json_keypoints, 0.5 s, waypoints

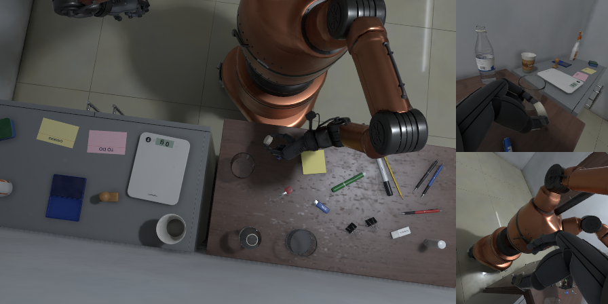R 458 -203 1164, -1 0 -100, -97 26 1, 50, tips 12 8 105, 20 70 106, 5 70 105, -8 34 56. L 334 269 928, 31 -76 -57, -93 -38 -1, 15, tips 13 -19 105, 13 -57 106, 6 -38 54, -9 -36 48. Camera 577 363 2216, -9 -11 -99, -79 61 0
{"right": {"points": [458.6, -203.0, 1283.9, 491.7, -212.0, 1163.7, 424.1, -193.7, 1164.2], "thumb": [12.5, 7.7, 104.6], "index": [20.1, 70.4, 105.8], "middle": [5.3, 70.4, 104.9], "ring": [-8.4, 33.5, 55.5]}, "left": {"points": [296.9, 360.4, 997.0, 317.9, 262.8, 928.1, 350.5, 276.1, 928.3], "thumb": [13.1, -19.4, 104.9], "index": [13.0, -56.8, 106.1], "middle": [5.6, -37.7, 54.1], "ring": [-8.7, -36.1, 47.9]}}

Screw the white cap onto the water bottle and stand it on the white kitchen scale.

{"right": {"points": [458.7, -202.8, 1283.9, 491.5, -211.8, 1163.7, 424.4, -193.6, 1164.1], "thumb": [12.6, 8.3, 105.0], "index": [20.1, 70.6, 105.8], "middle": [5.2, 69.6, 105.7], "ring": [-8.4, 33.5, 55.6]}, "left": {"points": [305.4, 339.9, 939.5, 332.9, 245.0, 870.7, 352.4, 252.9, 870.8], "thumb": [14.6, -29.4, 102.9], "index": [14.2, -47.0, 103.9], "ring": [-8.7, -35.1, 48.7]}}
